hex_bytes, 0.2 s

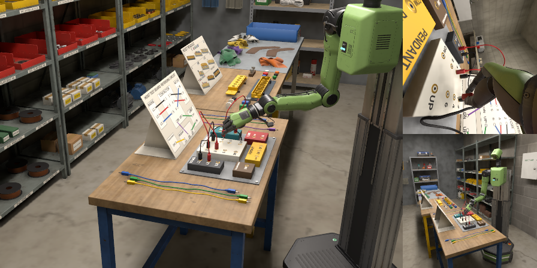R 111 793 1858, -64 70 31, -61 -22 -76, 2, tips 11 32 125, 17 54 126, 7 45 63, -10 43 55. Base. Camera 1676, 0 40 92, 100 -1 0

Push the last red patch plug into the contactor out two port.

8087FF8097F77EE806FFF800800800800800800800800800800800800800800800
